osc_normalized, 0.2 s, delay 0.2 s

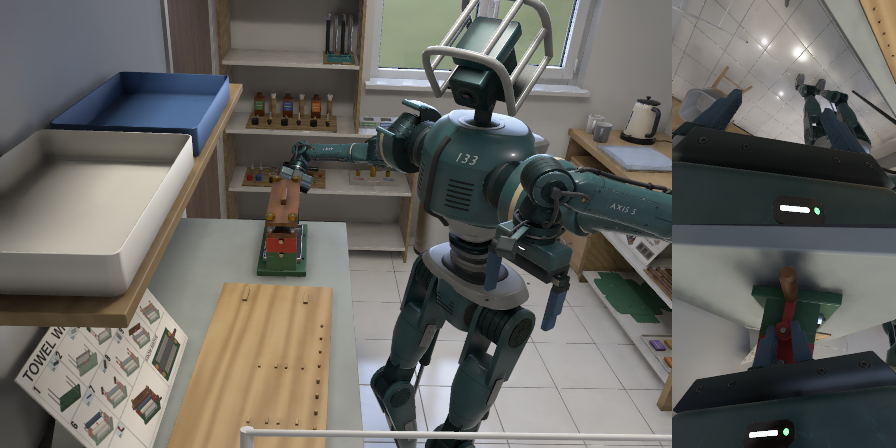R 193 -623 78, 58 55 -61, -81 46 -35, 20. L 298 389 370, 0 0 -100, 0 -100 0, 110. Base. Camera 953 854 887, -48 -74 -47, -85 52 4

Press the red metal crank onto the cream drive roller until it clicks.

[0.011, 0.025, 0.000, 0.000, 0.000, 0.000, 1.00, 0.000, 0.000, 0.000, 0.000, 0.000, 0.000, -1.00, 0.000, 0.000, 0.000]
